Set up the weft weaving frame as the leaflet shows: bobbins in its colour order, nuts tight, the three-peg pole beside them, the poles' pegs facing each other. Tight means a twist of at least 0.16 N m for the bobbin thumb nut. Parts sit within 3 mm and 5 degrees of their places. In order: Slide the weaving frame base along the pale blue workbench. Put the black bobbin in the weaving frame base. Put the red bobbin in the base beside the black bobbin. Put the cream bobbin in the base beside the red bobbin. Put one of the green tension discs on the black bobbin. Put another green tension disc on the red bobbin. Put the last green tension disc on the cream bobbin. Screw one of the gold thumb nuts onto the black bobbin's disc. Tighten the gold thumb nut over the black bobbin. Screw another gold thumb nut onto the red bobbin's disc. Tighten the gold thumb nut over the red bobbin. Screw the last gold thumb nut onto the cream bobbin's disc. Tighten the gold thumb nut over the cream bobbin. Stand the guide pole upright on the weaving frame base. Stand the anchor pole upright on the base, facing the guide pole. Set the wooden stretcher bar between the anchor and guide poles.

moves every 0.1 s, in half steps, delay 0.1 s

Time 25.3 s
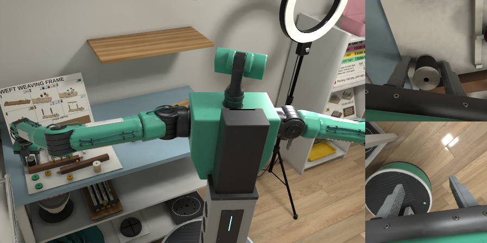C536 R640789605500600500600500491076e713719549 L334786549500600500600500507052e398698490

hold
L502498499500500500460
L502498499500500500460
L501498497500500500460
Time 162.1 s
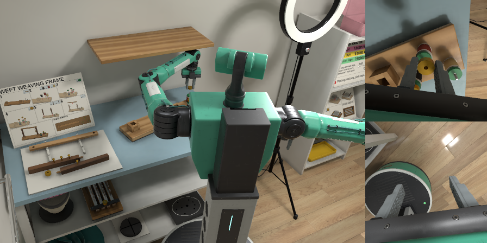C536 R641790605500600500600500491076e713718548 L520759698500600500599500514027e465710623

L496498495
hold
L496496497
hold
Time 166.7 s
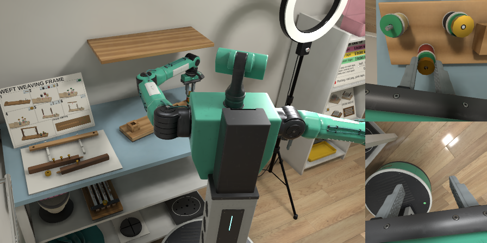C536 R641790605500600500600500491076e713718549 L520766695500600500411500455027e462710622

L497498499502540499500e504494503
L497498499502564499500
L497500499502588499500
L497498499502590499500
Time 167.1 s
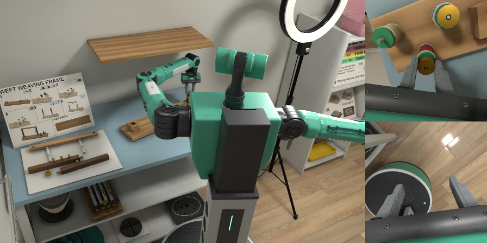C536 R641790605500600500600500491076e713718549 L520766695500600500401500489027e462709622

L498498501502574499500e503492501
L498498501502542499500
L498498501502516499500
hold
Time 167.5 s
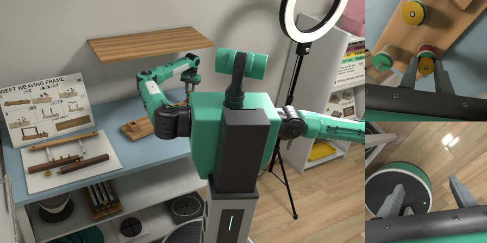C536 R641790604500600500600500491076e713718549 L520766695500600500408500539027e462708622

hold
L499498498500500500500
hold
hold
hold
L499498498500500500500
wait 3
L499498498500500500512
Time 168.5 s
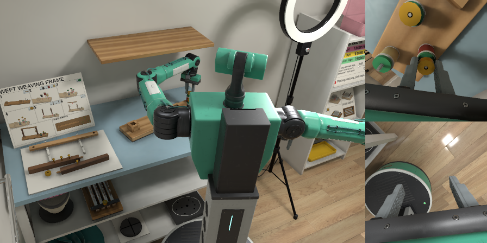C536 R641790605500600500600500491076e713718549 L520766695499600499409500542027e462708622

hold
hold
L496498497502480499500
L497498499502450499500
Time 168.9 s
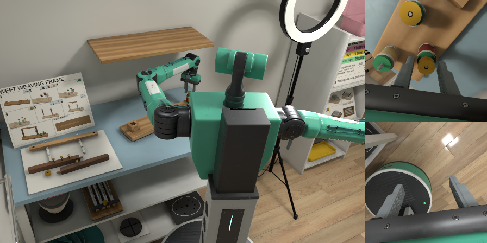C536 R641790605500600500600500491076e713718549 L520766695499600499409500542039e462708622

L497500499500422500500
L499500498500402500500
L499498498500392500500e504504500
L499498498500390500500
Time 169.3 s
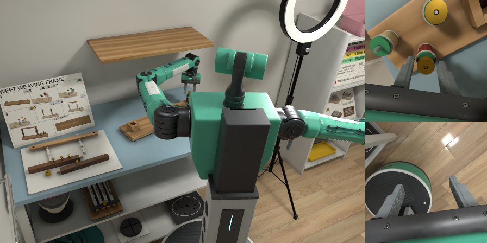C536 R641790605500600500600500491076e713718549 L520766696500600500400500491039e462710622

L497498499500390500500e504500500
L498498496500390500500
L498498496500388500500
L498500496499388498500
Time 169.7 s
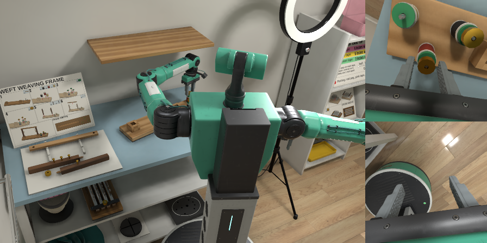C536 R641790605500600500600500491076e713718549 L520766696499600500437500422039e462710622

L499498498499390498500e504506500
L497498499500390500500
L499496498500388500500
L498498496500388500500e505504502
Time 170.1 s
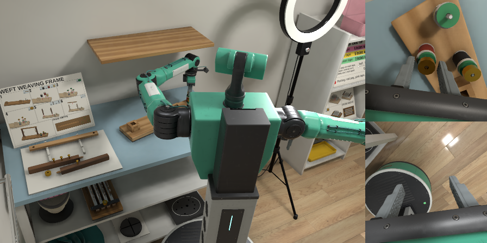C536 R641790605500600500600500491076e713718549 L520766696500600500514500401039e462711622

L498498496500390500500
L497498499500390500500
L499498498499390498500e507508501
L499498498499390498500
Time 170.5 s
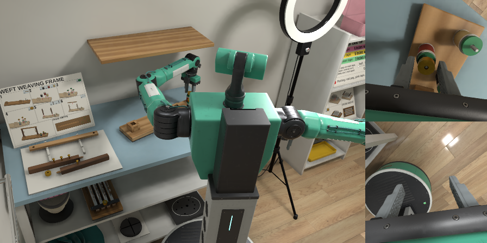C536 R641790605500600500600500491076e713718549 L520766696499600500582501442039e462713622

L498498496500390500500
L498500496500388500500e504506500
L498500496500398500500
L497496499499414498500
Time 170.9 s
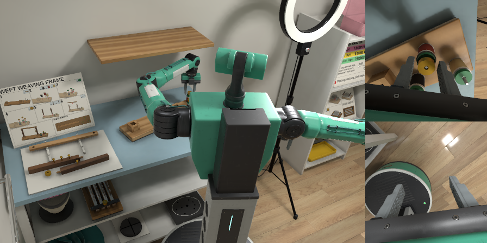C536 R641790605500600500600500491076e713718549 L520766695499600500598500519039e463714622

L499498498499444498500
L499498498500476500500
hold
L499498498500500500461
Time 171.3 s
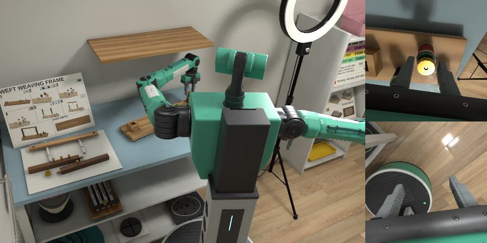C536 R641790605500600500600500491076e713718549 L520766696500600500581500559039e463715622

hold
hold
hold
hold
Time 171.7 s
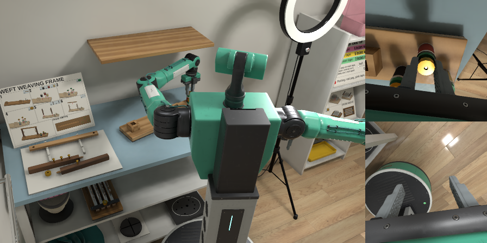C536 R641790605500600500600500491076e713718549 L520766696500600500581501559026e463715622

hold
L498498496502530499500
L498498496502562499500
L498498496500586500500e500490500
L498498496500602500500
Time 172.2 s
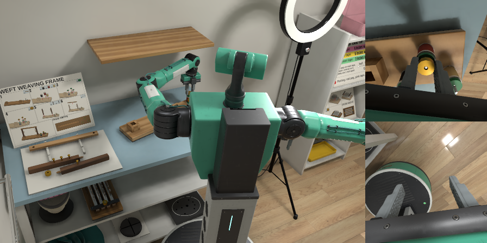C536 R641790605500600500600500491076e713718549 L520766696500600500594500533026e463715622

L498498496500610500500
L496498497500610500500
L496498497500610500500e504490503
L496498497500610500500
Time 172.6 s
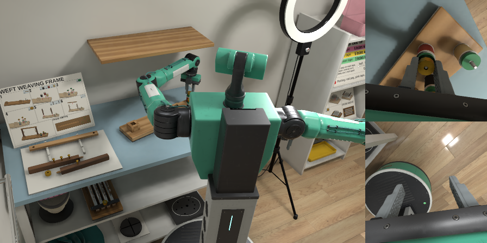C536 R641790605500600500600500491076e713718548 L520766696500600500590500456026e462714622

L496498497500612500500
L496498497503612501500e501492502
L496498497502610499500
L497498499500610500500
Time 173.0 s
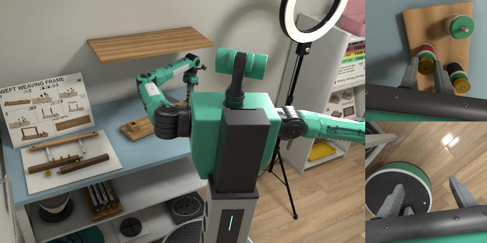C536 R641790605500600500600500491076e713718549 L520766695500600500529500404026e462712622

L497498499500610500500
L497498499503612501500e504488505
L497498499503612501500
L497498499502612499500
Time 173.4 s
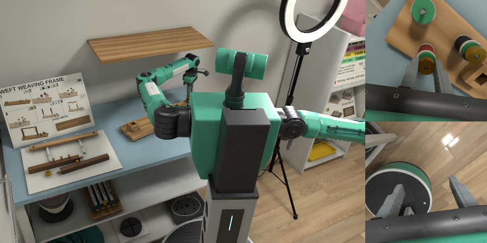C536 R641790605500600500600500491076e713718549 L520766695500600500451500413025e462710622

L497498499502610499500
L497498499502610499500
L497498499502610499500e504492503
L497498499502608499500
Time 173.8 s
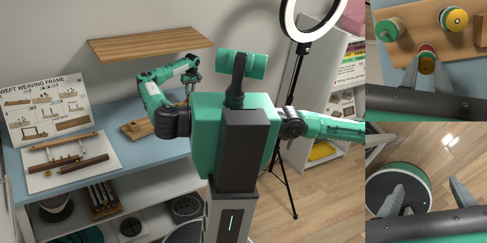C536 R641790605500600500600500491076e713718549 L520766695500600499403500475025e462710622

L497498499502596499500
L497498499502576499500
L497498499502544499500
L497498499502516499500
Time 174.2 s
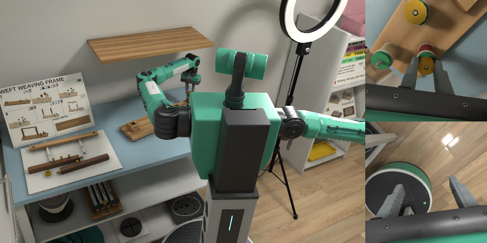C536 R641790605500600500600500491076e713718549 L520766695500600500406500533025e462709622

hold
hold
L497498499502500499514
hold
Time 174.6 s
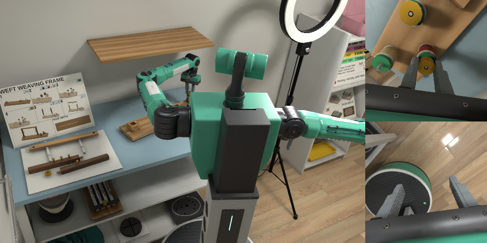C536 R641790605500600500600500491076e713718549 L520766695500600500409500540026e462709622

hold
hold
L498498496500484500500
L499498498500456500500e504498500
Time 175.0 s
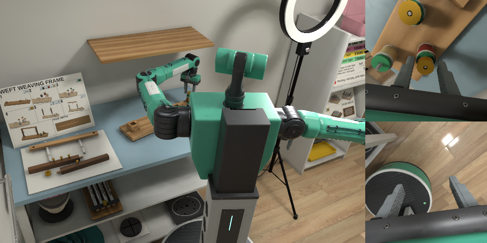C536 R641790605500600500600500491076e713718549 L520766696500600500408500539039e462709622

L499498498500426500500
L499496498500404500500
L498498496499394498500e506504504
L498498496499390498500
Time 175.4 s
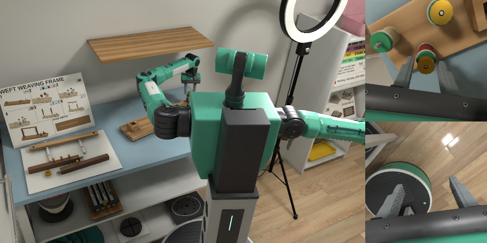C536 R641790605500600500600500491076e713718548 L520766696500600500401500483039e462709622

L498498496500390500500
L499500498500390500500
L499500498500388500500e508502503
L499498498499388498500
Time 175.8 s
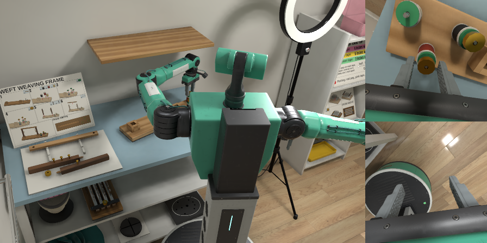C536 R641790605500600500600500491076e713718549 L520767696500600500444500417039e462711622

L499496498499390498500
L498500496500390500500
L498498496498390501500e507504501
L498498496500388500500
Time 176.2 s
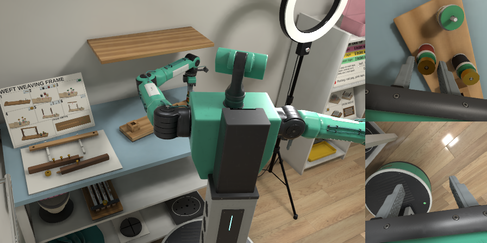C536 R641790605500600500600500491076e713718549 L520766696500600500512500401039e462712622

L497498499500388500500
L497498499499390498500e504504500
L499498498499390498500
L498498496500388500500
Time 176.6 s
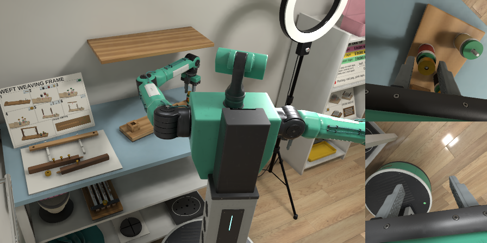C536 R641790605500600500600500491076e713718549 L520766696500600500586500449039e462713622

L498500496500388500500
L499498498500390500500e507506501
L499498498499398498500
L499496498499412498500
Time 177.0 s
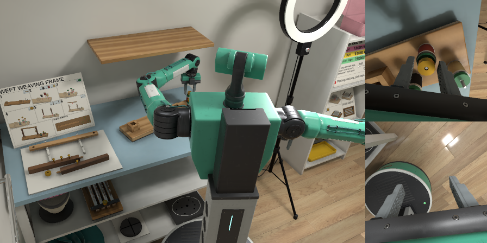C536 R641790605500600500600500491076e713718549 L520767696499600500598501518039e463714622

L498498496500440500500
L498498496500472500500
hold
hold
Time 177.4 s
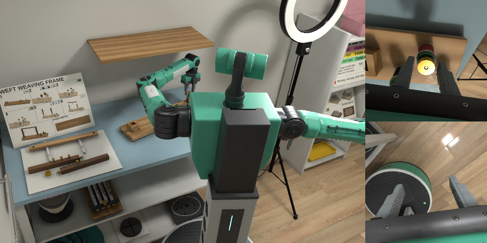C536 R641790605500600500600500491076e713718549 L520766695500600500580500560039e463715622

L497498499500500500461
hold
L499498498
hold
hold
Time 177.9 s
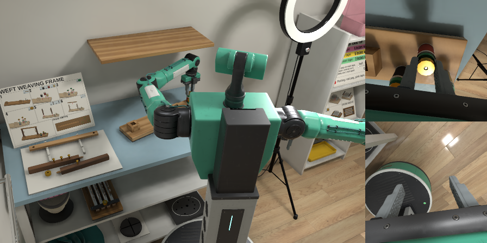C536 R641790605500600500600500491076e713718549 L520766696500600500580500560027e463715622

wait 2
L498498496502530499500
L498498496502562499500e498490501
L498498496500588500500
L498498496500602500500
